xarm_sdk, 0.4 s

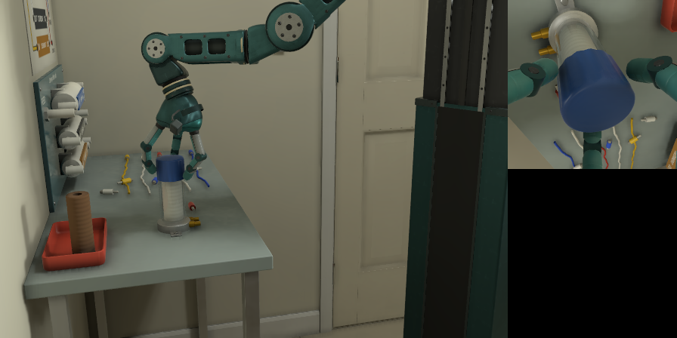R 442 -345 138, 12 -23 -97, 42 -87 26, 66, tips 0 -41 152, 36 21 152, -36 21 152. Base. Camera 977 670 440, -57 -77 -27, -80 60 -2
arm.set_servo_cartesian([442.3, -344.8, 138.2, 164.9, -0.3, 25.6])
arm.set_gripper_position(382)
arm.move_thumb(0.0, -41.5, 151.9)
arm.move_index(35.8, 20.7, 152.1)
arm.move_middle(-36.0, 20.8, 152.2)
base.move(0.0, 0.0, 0.0)

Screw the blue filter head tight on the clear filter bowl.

arm.set_servo_cartesian([442.3, -345.3, 139.0, 165.2, -0.2, 75.1])
arm.set_gripper_position(383)
arm.move_thumb(0.0, -41.7, 151.9)
arm.move_index(35.5, 20.3, 152.1)
arm.move_middle(-36.3, 20.8, 152.3)
base.move(0.1, 0.0, 0.0)
